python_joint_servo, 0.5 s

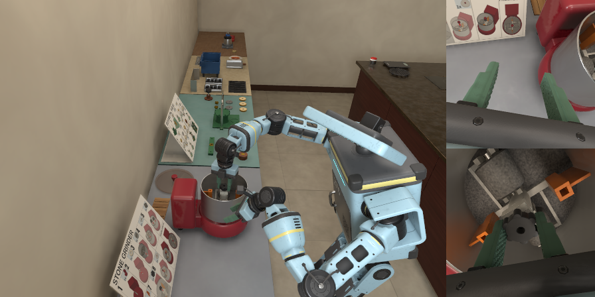R joints 115 17 -100 67 -78 86 159, 579 -106 220, 1 2 -100, -94 35 0, 37. L joints 81 37 -52 116 -131 84 40, 553 130 284, 66 -28 -70, -39 -92 0, 54. Torso joints 485. Base. Camera 586 1051 1197, 0 -83 -56, -100 -2 2
right.servo_j([2.010, 0.302, -1.748, 1.177, -1.364, 1.500, 2.781])
right.gripper.move(0.037)
left.servo_j([1.410, 0.645, -0.903, 2.017, -2.283, 1.474, 0.701])
left.gripper.move(0.054)
torso.move(0.485)
base.move(0.000, 0.000, 0.000)

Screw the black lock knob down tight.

right.servo_j([2.010, 0.301, -1.749, 1.170, -1.357, 1.505, 2.830])
right.gripper.move(0.048)
